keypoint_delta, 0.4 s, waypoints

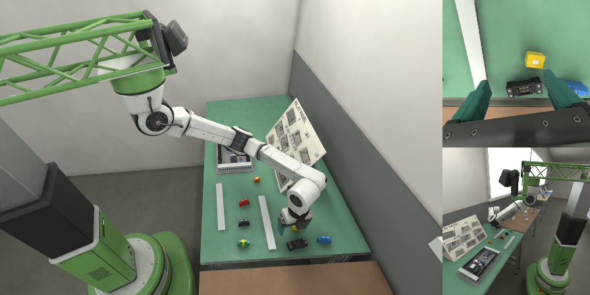R 205 805 388, -1 100 1, 98 0 21, 86. Base. Camera 877, -6 68 73, 100 9 0

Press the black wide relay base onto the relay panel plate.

R516516461501500497500499501
